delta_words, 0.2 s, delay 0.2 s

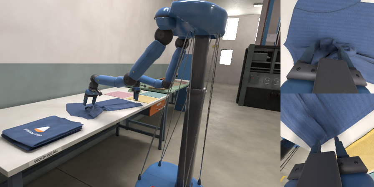R -18 411 1702, 1 100 0, -36 0 93, 45. L -399 401 1393, -26 95 16, 64 5 76, 72. Base. Camera 1266, 1 20 98, 100 -7 0

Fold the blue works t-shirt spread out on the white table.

R left 1 down 4 near 11 ccw 1 L left 9 down 2 near 2 tipaway 2 ccw 7 tipleft 1 B500500500
